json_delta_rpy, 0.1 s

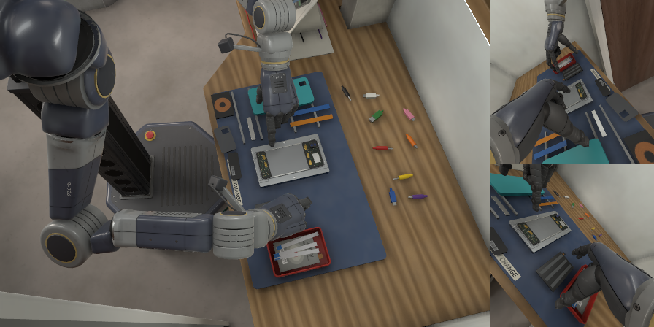R 391 -366 65, -2 1 -100, 86 50 -2, 96, tips 15 -11 123, 23 104 125, 6 104 125, -10 40 66, -22 39 59. L 379 -139 83, -14 -8 -99, -19 98 -5, 72, tips 15 13 123, 15 -105 124, 6 -43 74, -10 -40 66, -22 -39 59. Base. Camera 342 -577 920, -2 37 -93, 100 -5 -4

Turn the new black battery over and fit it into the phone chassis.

{"right": {"position": {"x": 0.2, "y": 3.4, "z": 1.0}, "rotation": {"roll": 0.0, "pitch": 0.0, "yaw": -2.7}}}
